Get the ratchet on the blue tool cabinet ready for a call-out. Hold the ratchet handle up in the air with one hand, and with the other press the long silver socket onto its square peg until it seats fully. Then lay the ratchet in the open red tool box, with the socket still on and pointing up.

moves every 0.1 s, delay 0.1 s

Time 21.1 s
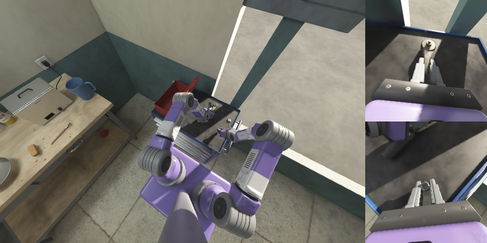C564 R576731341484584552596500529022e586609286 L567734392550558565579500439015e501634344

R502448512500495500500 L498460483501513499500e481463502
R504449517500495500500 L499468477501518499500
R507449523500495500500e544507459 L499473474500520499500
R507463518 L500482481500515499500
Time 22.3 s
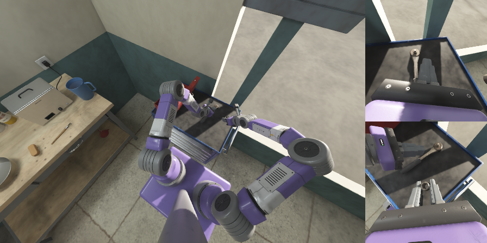C564 R578700351480584550593500538022e604603266 L567713381568556547557500418000e488616346

L502519513499491501500
L502524518499488501500
L502528518499487501500
L502528516500489501500
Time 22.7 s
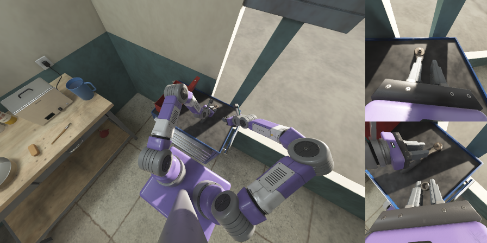C564 R578700351480584550593500538022e604603266 L568720386561557554567500425032e494623346

L502526510500494500500
L501521506500498500500e507520499
L500516503e507513498
L500511501e504510499
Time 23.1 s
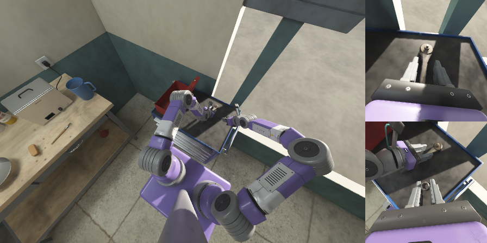C564 R578700351480584550593500538022e604602266 L568731391555558560574500433040e499633345

L500508500e501507500
L500506500e499506500
hold
hold
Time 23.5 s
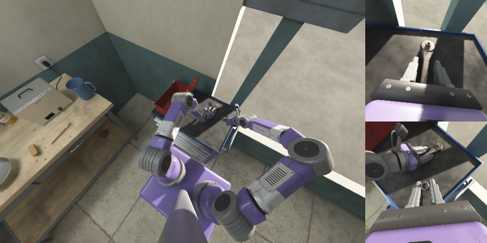C564 R578700351480584550593500538022e604602266 L569735391555558560574500432040e500636345

hold
L500500500500500500460
hold
hold
hold
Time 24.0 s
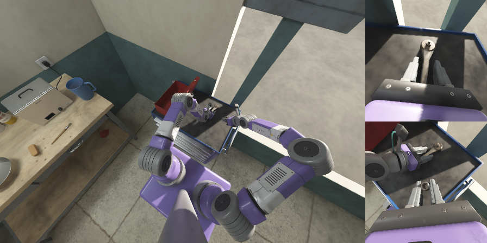C564 R578700351480584550593500538022e604603266 L569735391555558560574500432032e500637345

hold
hold
hold
hold
R500497502 L500492499
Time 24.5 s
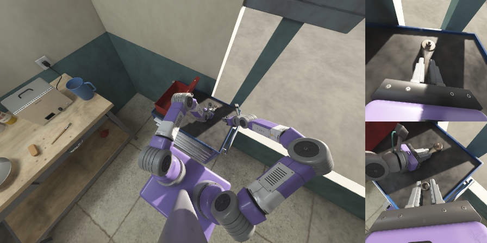C564 R578700351480584550593500538022e604603266 L569735391555558560574500433015e500637345

R501493505 L500482498
R503486510500499500500 L500466494501505499500
R504480515 L498456486501511499500
R504477522500498500500 L497455477501517499500
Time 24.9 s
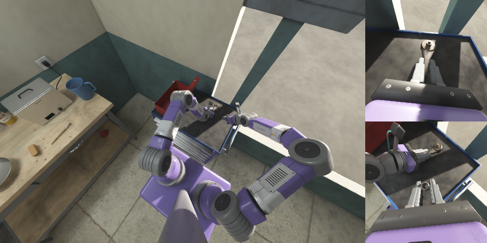C564 R579697353479584550592500538022e604603265 L568729390557558559572500430015e498630345

R502479528501498500500 L498459469501521498500
R501486531501498500500 L499463465501522498500
R499492531501498500500 L500466465501520498500e463483501
R498498528 L501475472501514498500e475487499
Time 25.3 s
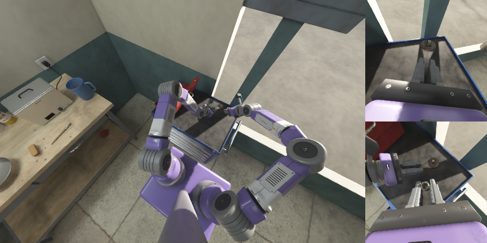C564 R580689364478584550591500541022e605608268 L567712378572556542550500414015e484617346

R498502523500499500500 L500484481501508499500
R499503515 L501491490
R500501509
hold
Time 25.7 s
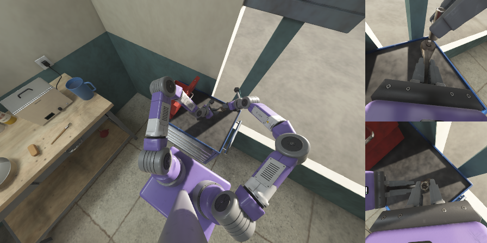C564 R580689374477584549591501543022e602615275 L567704369578554532538500407015e478612346

hold
R500500500
hold
hold
R500503499
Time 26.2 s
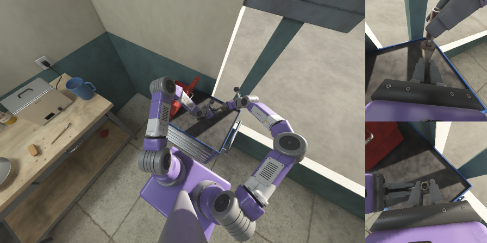C564 R580689375477584549591500542022e601616276 L568704369578554532538500407015e478612346

R501506498
R501507498
R501506499
R500506500
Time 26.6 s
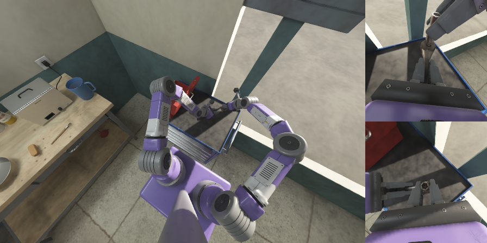C564 R580691375477584549591500542022e601617276 L568704369578554532538500407015e478612346

R500505500
R500505500
R500505499
hold
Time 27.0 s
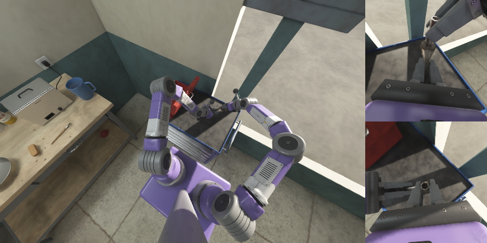C564 R580693375477584549591500542022e602618276 L567704369577555532538500408015e478612346

hold
hold
R500505500
R500507500 L500497500501500498500
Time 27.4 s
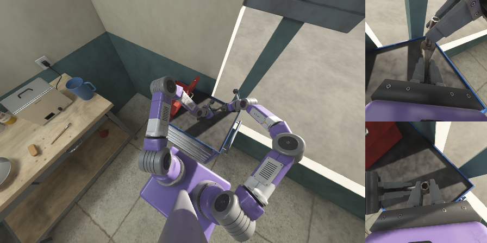C564 R580694375477584550591500542022e602618276 L567704369577555532538500408015e478611346

R500510499 L501497500501500497500
R500512498 L501497499502501495500
R500513498
R499514498 L501495500502500495500
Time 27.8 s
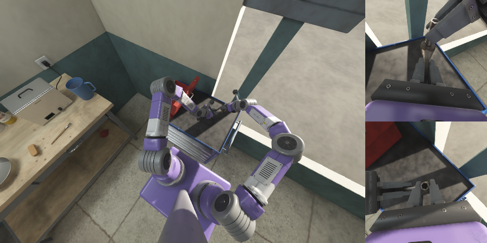C564 R580695375477583550591500542022e602619276 L567705369577555532538500408015e478612346

R500514499499500499500 L502494500503500494500
R500514498
hold
hold
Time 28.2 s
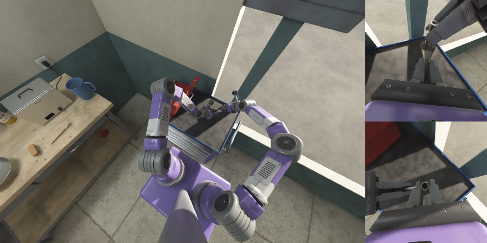C564 R580697375477583550591500542022e602620277 L568707369578554532538500408015e478614346

hold
R499507498 L501491499502501495500
R499504498 L500491499502501496500
R499500498 L500491499501500497500
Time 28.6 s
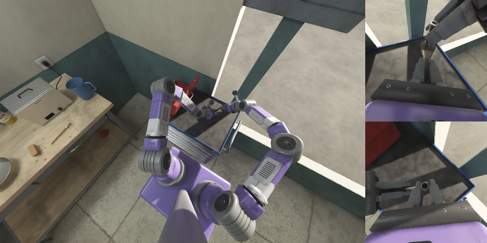C564 R580697375477583550591500542022e602620277 L568706369578554532538500408015e478614346

R499497498 L500492499501500498500
R499495498 L499494499500500499500
R498496499 L498497500500500500500
R498498499
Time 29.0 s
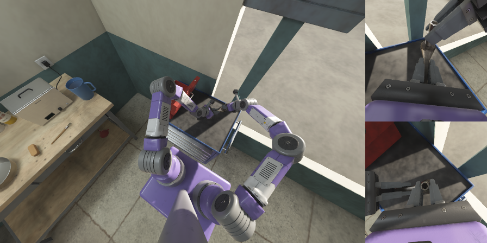C564 R580694375478584550591499542022e602618276 L568703369578554532538500407015e478612346

R498499499
hold
hold
R499500499499500501534
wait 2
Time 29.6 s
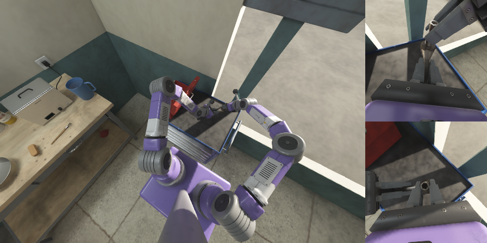C564 R580694375477584550591500542022e602618276 L568703369578554532538500407015e477612346

hold
R499499499
hold
hold
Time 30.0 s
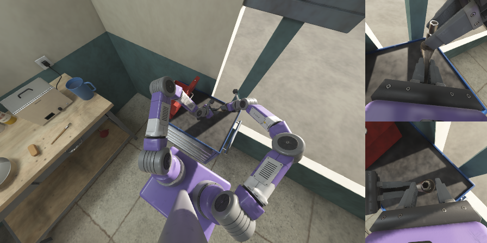C564 R580694375477584549591500542054e602618276 L568704370578554532538500408015e478612346

hold
R502500497
R504500491
R508500484503500501500
R510502478509500504500
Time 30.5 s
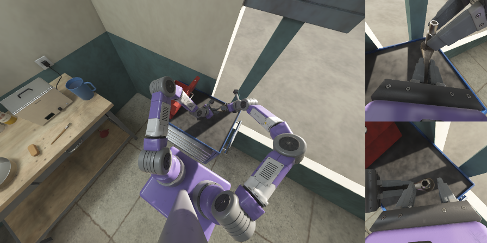C564 R581694373477584549591500542056e603618275 L568704369578554532538500408015e478612346

R511505476513500506500
R511507476516499508500
R509508478518499509500
R510510478518500509500
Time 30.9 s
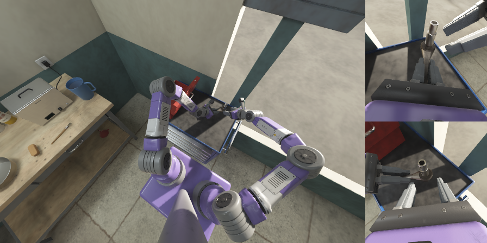C564 R585696364471572562591500542056e613620261 L568704369578554532538500407015e477612346

R508508481516500508500
R506506485512500506500
R504503492508500504500
R502502497
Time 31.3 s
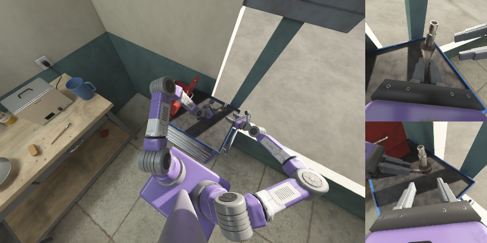C564 R588700356464553577591500542056e622638243 L567704369578554532538500407015e477612346

hold
hold
hold
L496491502500498500500
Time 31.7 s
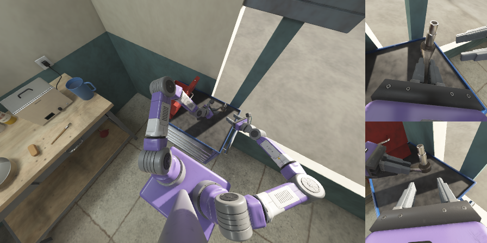C564 R589700355463550578590501543056e623643240 L568704369578554532538500408015e478612346

L490481505500495500500
L482465511500491500500
L476454514500488500500
L472446517500485500500
